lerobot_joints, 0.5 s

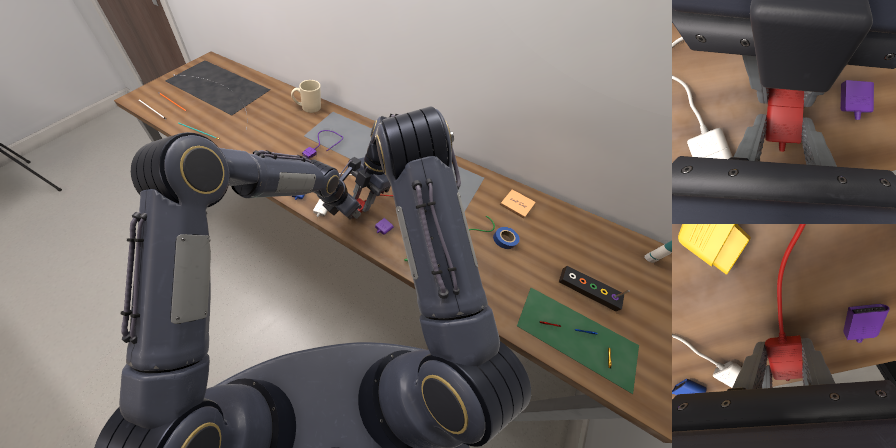R joints -16 64 -39 67 31 69 40, 569 -172 36, -16 27 -95, -86 -51 0, 38. L joints -22 65 9 79 -26 24 -15, 549 -139 37, 23 -40 -88, -86 -51 0, 38. Torso joints 527. Camera 45 -12 710, 56 -9 -82, -16 -99 0
{"right_j1.pos": -16.1, "right_j2.pos": 63.8, "right_j3.pos": -38.8, "right_j4.pos": 66.8, "right_j5.pos": 31.2, "right_j6.pos": 68.8, "right_j7.pos": 40.1, "right_grip.pos": 34, "left_j1.pos": -21.7, "left_j2.pos": 65.0, "left_j3.pos": 9.3, "left_j4.pos": 79.2, "left_j5.pos": -25.8, "left_j6.pos": 23.7, "left_j7.pos": -14.9, "left_grip.pos": 34, "t1.pos": 526.9}

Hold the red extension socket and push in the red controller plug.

{"right_j1.pos": -15.1, "right_j2.pos": 65.6, "right_j3.pos": -38.1, "right_j4.pos": 66.5, "right_j5.pos": 31.7, "right_j6.pos": 67.1, "right_j7.pos": 39.6, "right_grip.pos": 24, "left_j1.pos": -21.6, "left_j2.pos": 67.0, "left_j3.pos": 8.5, "left_j4.pos": 79.1, "left_j5.pos": -26.2, "left_j6.pos": 21.5, "left_j7.pos": -14.8, "left_grip.pos": 24, "t1.pos": 527.0}
